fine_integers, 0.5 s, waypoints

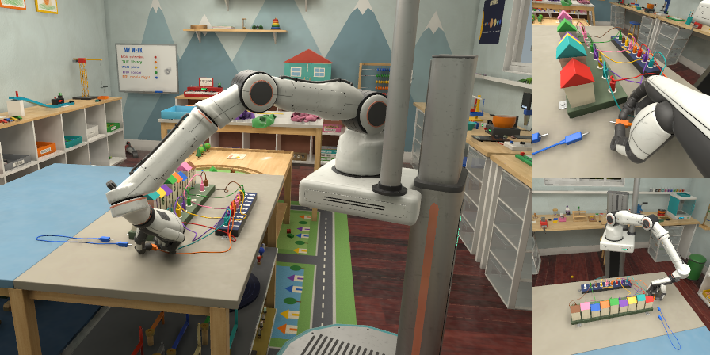R 562 360 758, 44 -16 -88, -37 -93 -1, 0, tips 25 49 154, 26 79 156, 9 63 89, -14 60 80, -31 59 72. Base. Camera -274 1303 1338, 43 -86 -28, -89 -45 2
56175,36038,75842,29202,-5635,7289,26,2483,4946,15441,2634,7921,15644,904,6283,8914,-1393,5963,7995,-3103,5942,7240,0,0,0

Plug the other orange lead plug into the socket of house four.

55937,35903,77115,29199,-5638,7290,0,2484,5459,15224,2713,7432,15412,904,6325,8872,-1454,6066,7949,-3048,5941,7222,-11,-12,-1
